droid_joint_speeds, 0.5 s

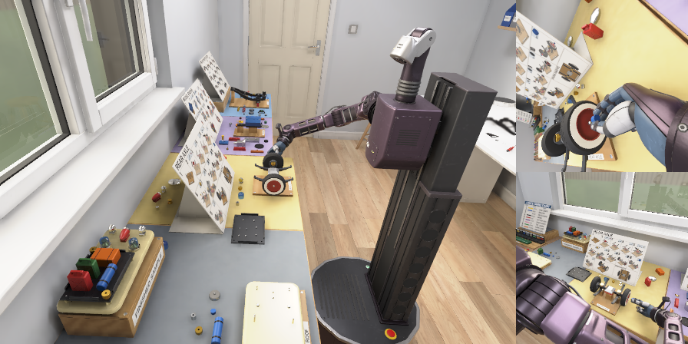R joints 17 63 -34 75 140 -56 31, 457 -276 69, 0 100 0, 71 0 -71, 6, tips 12 27 105, 20 48 106, 5 44 105, -9 36 48, -18 35 44. Torso joints 615. Base. Camera 486 997 734, 3 -86 -50, -100 -5 3

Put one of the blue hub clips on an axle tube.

[0.00, 0.00, -0.01, 0.03, -0.02, 0.01, 0.00, 1.00, 0.000, 0.000, 0.000, 0.000, 0.000, 0.000, 0.000, 0.000, 0.000, 0.000, 0.000, 0.000, 0.000, 0.000, 0.000, 0.000, 0.000, 0.000, 0.000]
